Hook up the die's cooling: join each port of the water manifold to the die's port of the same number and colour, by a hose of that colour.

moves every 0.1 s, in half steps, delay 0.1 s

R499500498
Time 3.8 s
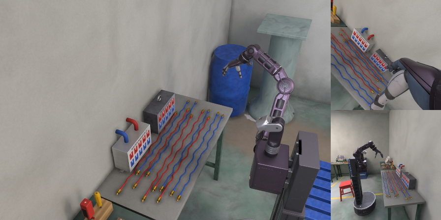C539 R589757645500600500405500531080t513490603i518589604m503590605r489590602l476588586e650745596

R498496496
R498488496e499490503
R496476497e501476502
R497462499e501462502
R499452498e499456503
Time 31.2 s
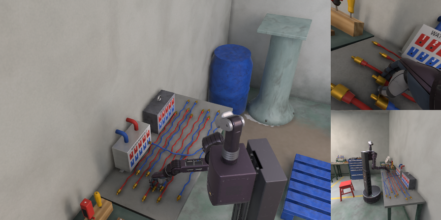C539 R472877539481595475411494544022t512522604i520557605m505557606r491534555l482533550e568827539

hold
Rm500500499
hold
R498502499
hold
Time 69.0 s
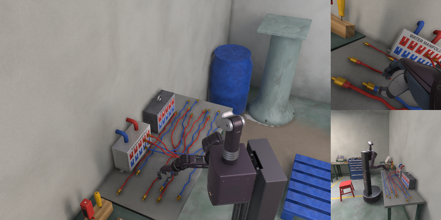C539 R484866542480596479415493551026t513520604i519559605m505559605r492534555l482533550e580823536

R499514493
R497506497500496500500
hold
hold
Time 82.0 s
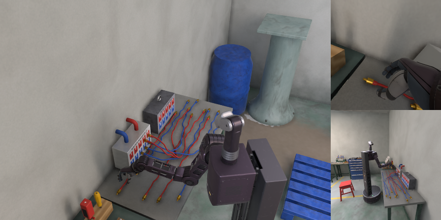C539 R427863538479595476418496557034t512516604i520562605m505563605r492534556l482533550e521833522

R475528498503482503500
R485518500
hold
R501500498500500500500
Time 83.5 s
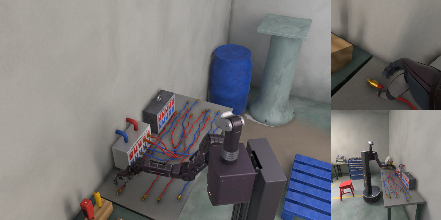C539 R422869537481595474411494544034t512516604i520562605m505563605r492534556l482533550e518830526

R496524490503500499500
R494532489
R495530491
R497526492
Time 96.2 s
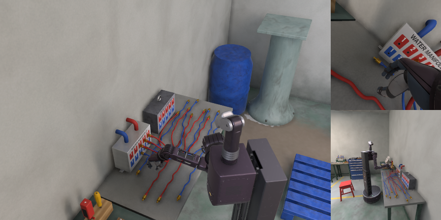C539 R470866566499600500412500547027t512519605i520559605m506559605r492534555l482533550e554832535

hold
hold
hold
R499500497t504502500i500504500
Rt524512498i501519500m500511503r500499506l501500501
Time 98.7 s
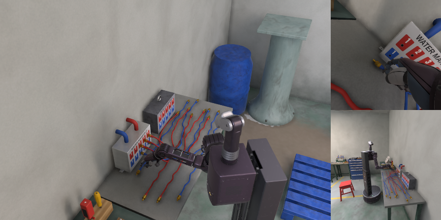C539 R462869569500600499410500545000t528566579i524592602m505534554r492532550l482532546e548831538

R471526512
R482536506
R490538502
R496532498
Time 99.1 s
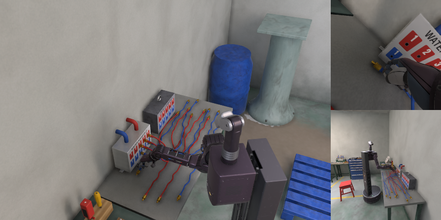C539 R457875571500600499410500545000t528566579i524592602m505534554r492532550l482532546e541831539

R509520495
R526510485
R531492483
R523468488
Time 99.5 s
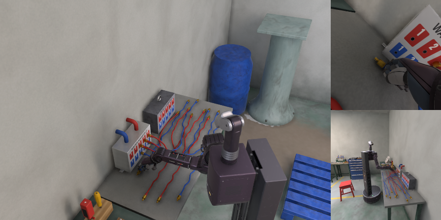C539 R460878570500600500411500545000t528566579i524592601m505534554r492532550l482532546e543831538

R506448496
R500440500
R498452499
R499472497
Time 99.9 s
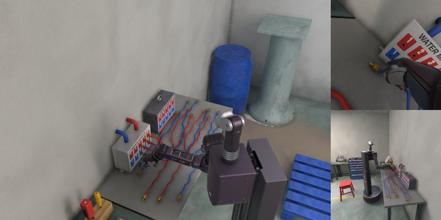C539 R461869569500600500411500545000t528566579i524592602m505534554r492532550l482532546e546831538

hold
R501498498
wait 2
Rt499494507i499500501m500499504
Rt497477520i498499502m500499519r500500501
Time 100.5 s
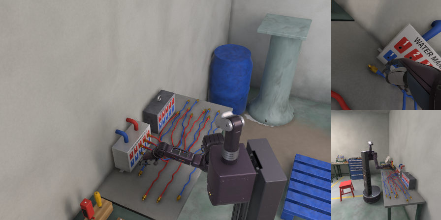C539 R462867569500600500411500545000t528565580i524592602m505534554r492532550l482532546e546831539

Rt492448526i497497502m500522544r500501503l500500501
Rt489436517i497496502m500550545r500502505l501500503
Rt488447504m501549528l501501503
Rm501536507r500501503l501501503
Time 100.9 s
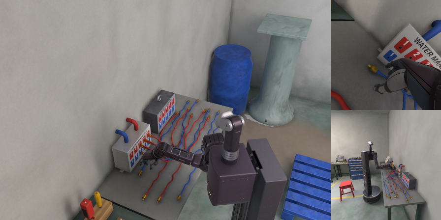C539 R462867569500600500411500545056t519509607i521590604m504565604r492533554l482532548e546831539

Rm501516500l500500501
Rl500500501
Rt499508501i499495501m500494500
Rt500511501i499488501m500489500
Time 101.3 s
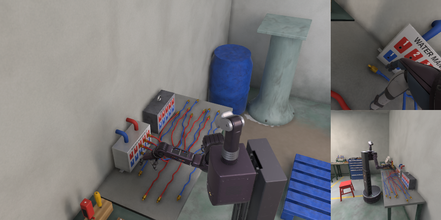C539 R462867569500600500411500545080t513490604i520589604m506589605r492534556l482532550e546831539

Rt500514501i500487501m500489500
Rt500511500i500489500m500489500
Rt500510500i500490500m500488500
Rt500511500i500490500m500488500
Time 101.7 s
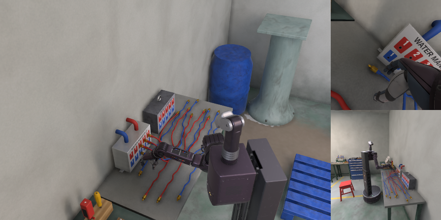C539 R462867569500600500411500545054t513506605i520573606m505574606r492534556l482532550e546831539

Rt500501500i500501500m500499500
Rt501515497i500494499m500494498r500500499l500500499
Rt500503500m500496500r499500500l500501500
Rt499502500i500495500
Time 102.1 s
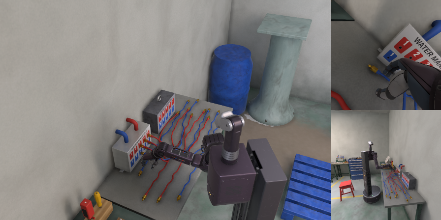C539 R462867569500600500411500545035t513518604i520566605m505565605r492534555l482533550e546831539

Rt500513497i499493499m500493498r500500499l501500500
Rt500499500i500499500m500499500r501500500
R499496497
R496484498497498501500r500500501
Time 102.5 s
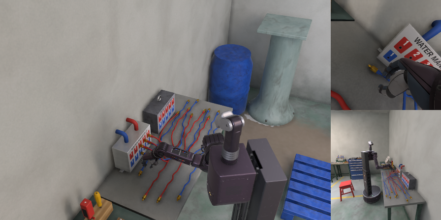C539 R462867569500600500411500545026t513522604i519560605m505561605r492534555l483533550e546831539

R491472501493498506500l500500501
R478476506486500512500i500501500
R468492508478500517500
R462514508474500520500
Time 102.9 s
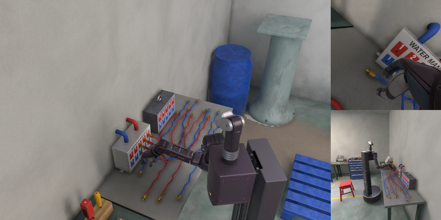C539 R459863570495600493410499544033t513517604i520562605m505562605r492534556l482533550e545830541

R465530507474498520500
R474532504480500517500
R487526501486500513500
R494514498492500508500
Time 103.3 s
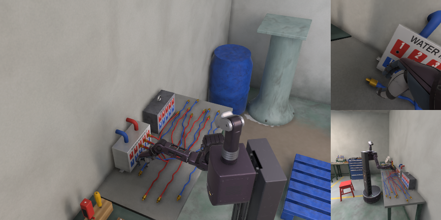C539 R452868571483596477410495544033t513517604i520562605m505562605r492534556l482533550e541829542

R499504497497500503500
hold
hold
R495512496500490500500
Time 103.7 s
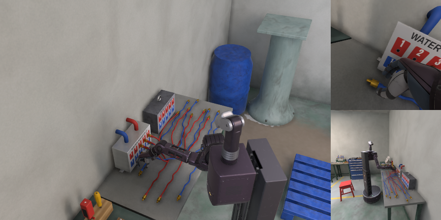C539 R452869571481595475411494544033t513517604i520562605m505562605r492534556l482533550e541829542

R490526493500480500500
R489532491500482500500
R492532492
R496526490
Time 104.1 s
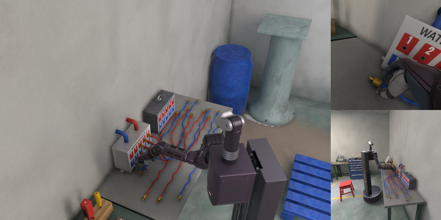C539 R450874570484595473407494535033t513517604i520562605m505562605r492534556l482533550e538828544

R497518492500498500500
R498508495
R499502497
hold
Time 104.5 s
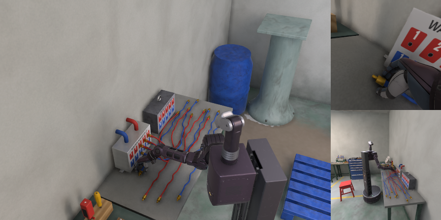C539 R450877569484595473406494535033t513516604i520562605m505562605r492534556l482533550e537828543

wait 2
Rt500505500i500496500m500495500
hold
Ri500496500m500495500
Rt500504500i500496500m500495500
R501502498t500504500i500496500m500494500
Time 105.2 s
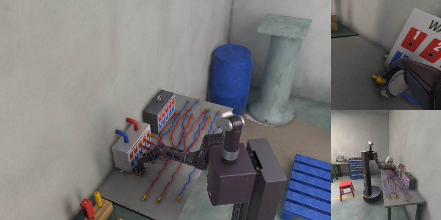C539 R449877569484595473406494535025t513521604i520559605m506558605r492534556l482533550e537828543

Rt500504500i500496500m500494500
Rt500504500i500496500m500494499
Rt499504500i500496500m499493499
Rt499499500i500501500m499494499
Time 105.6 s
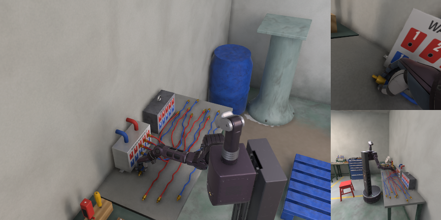C539 R449877569484595473406494535017t513525605i520554605m506554606r492534556l482533550e537828543

Rt500504499i500498500m499498499
Rt501512496i499495498m500495497r500500498l500500498
Rt502520493i499491497m500492496
Rt502521492i498489496m500490496r500500497
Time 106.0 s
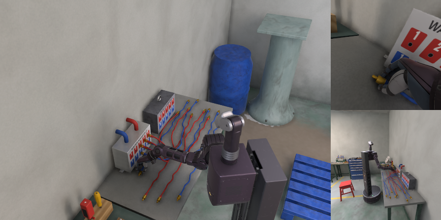C539 R449877569484595473406494534014t513526604i520553605m505552605r492534556l482533550e537828543

Rl501500498
Rt502519493r500500498
Rr500500498l501500498
Rr500500498l500500498
hold
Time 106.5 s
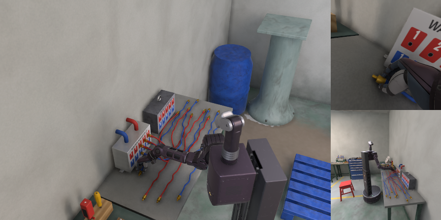C539 R450877569484595473406494535012t513527604i519553605m506551605r492533552l483533547e537828543

R506490492500502500500r500500498l500500498
R515472485500504500500
R521458481498512499500t502516494i499491497m499492497r500500498l500501498
R520458483496524498500t502514495i499492497m499493497r500501498
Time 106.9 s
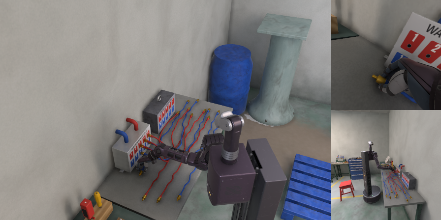C539 R451874567483595473407494536012t513527604i519553605m506551605r492533549l482533544e539829542

R514466487494534498500t502516494i499491497
R510472491494540498500t502518493i499490497m499491496l500501499
R509478495493540497500t502519493r499501499
R510482498493540497500
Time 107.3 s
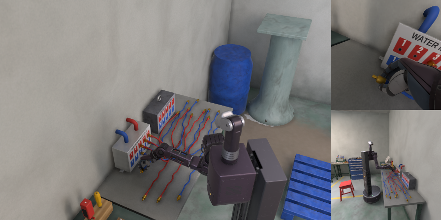C539 R454868565479594474418497557012t512527604i520553605m505551605r492534548l482534543e543832536

R507486499493538497500t503519493r500501499l500501500
R506488500495540496500
R505492504495540496500
R506494507494540498500e481506468
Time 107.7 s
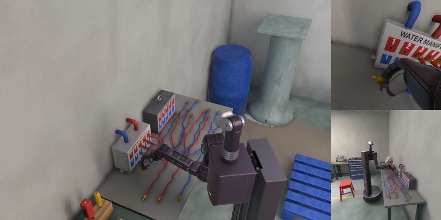C539 R456865566474593476436502577012t512527604i520553605m505552605r492535547l482535543e541835528

R506498507493538497500
R507500509493538497500
R506500511494540498500
R507502514495540496500
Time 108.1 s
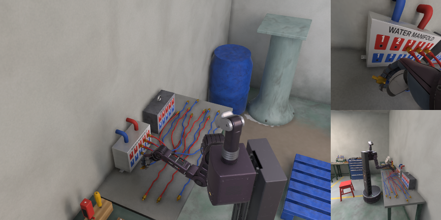C539 R457865568469593478458507590012t511527604i520552605m505552605r492535547l482535543e537836521

R507502514495540496500t505519493m499490495r499501500
R508504517493540495500
R508506517493538497500
R508506517494538498500
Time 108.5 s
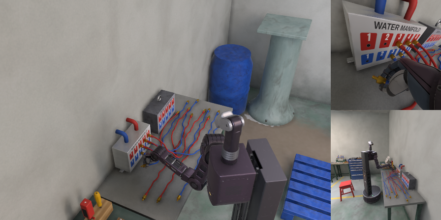C539 R458866571467593483484512598012t512527604i520552605m505552605r491536547l482535543e531836516

R508504517494540498500
R508504517495540496500
R508506516493540495500
R506506516493540495500t506519493i498489496
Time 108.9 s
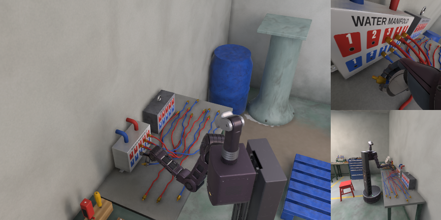C539 R459867575464593488510516598012t512527604i520552605m505552605r491536547l482535543e525835513

R504504517494540498500t503520493i498490497
R503502514494540498500
R499500517494538498500e450480496
R490500518494536498500e437472495
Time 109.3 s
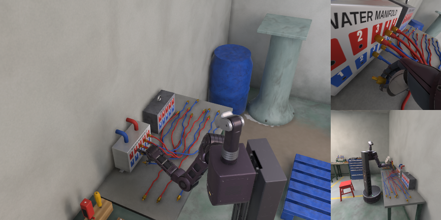C539 R460868579464593494536520591012t510527604i520552605m504552605r491536547l482535543e517833512

R476500520496526498500e432466502
R463500521499514497500e437464510
R464498519e453470515
R478498510500500500500e474484511
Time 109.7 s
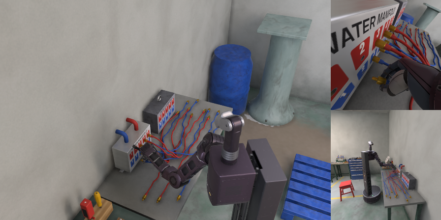C539 R455868583464593497550521584012t510528604i520552605m504552605r491536547l482535543e505827512

Rt505517494i499491497m500490496
Rt504514496i499493498m500492497
Rt504516494i499492497m500491496
Rt504518494i498491497m500489496
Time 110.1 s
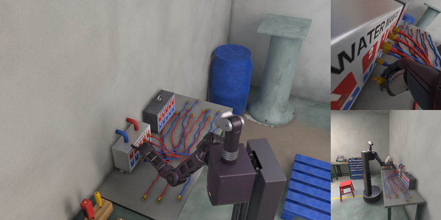C539 R453868584464593497549522584012t510527604i520552605m505552605r491536547l482535543e502825513

Rt505521492i498490496m500488495
R497498501i498490497
R490498509
R486496512500502500500
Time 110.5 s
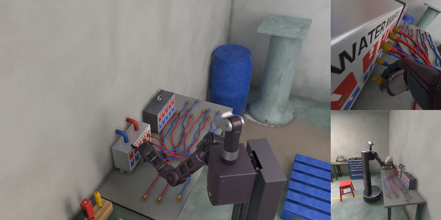C539 R452868584464593497549522584012t510527604i520552605m506552606r491536547l482535543e502825513

R485496509500504500500t504514496i499494498m499491497
R486496503500510500500
R486498496499518497500t504515495i499493497m499491496
R492496494499520497500
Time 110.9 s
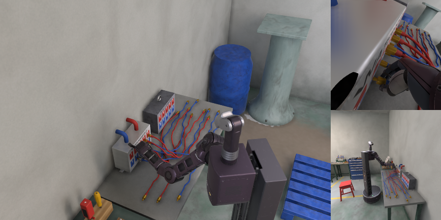C539 R450868586464593498553522582012t510527604i520552605m505552606r491536547l482535543e499822516

R493496495t505517494i499492497m499490495
Rt505519493i498490497m500489495
Rt506521493i498489497m500487495
hold
